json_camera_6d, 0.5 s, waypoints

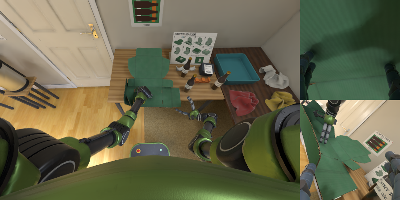R 268 35 908, -70 -69 19, 52 -67 -53, 126, tips 0 -75 145, 12 74 147, -12 74 147. L -52 -64 1033, 22 9 97, -88 -42 23, 126, tips 0 76 145, 12 -75 146, -12 -74 147. Base. Camera 913, 2 -45 -89
{"right": {"position": [0.268, 0.035, 0.908], "rotation": [-0.493, 0.276, -0.825, 0.515, -0.672, -0.533], "gripper": 0.126, "thumb": [0.000, -0.075, 0.145], "index": [0.012, 0.074, 0.147], "middle": [-0.012, 0.074, 0.147]}, "left": {"position": [-0.052, -0.064, 1.033], "rotation": [-0.425, 0.905, 0.013, -0.879, -0.416, 0.231], "gripper": 0.126, "thumb": [0.000, 0.076, 0.145], "index": [0.012, -0.075, 0.146], "middle": [-0.012, -0.074, 0.147]}, "base": [0.000, 0.000, 0.000]}

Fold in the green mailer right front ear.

{"right": {"position": [0.260, -0.017, 0.918], "rotation": [-0.415, 0.071, -0.907, 0.750, -0.538, -0.385], "gripper": 0.126, "thumb": [0.000, -0.074, 0.146], "index": [0.012, 0.073, 0.147], "middle": [-0.012, 0.074, 0.147]}, "left": {"position": [-0.053, -0.057, 1.041], "rotation": [-0.423, 0.906, 0.006, -0.880, -0.413, 0.236], "gripper": 0.119, "thumb": [0.000, 0.066, 0.149], "index": [0.012, -0.060, 0.151], "middle": [-0.012, -0.074, 0.147]}, "base": [0.000, 0.000, -0.001]}
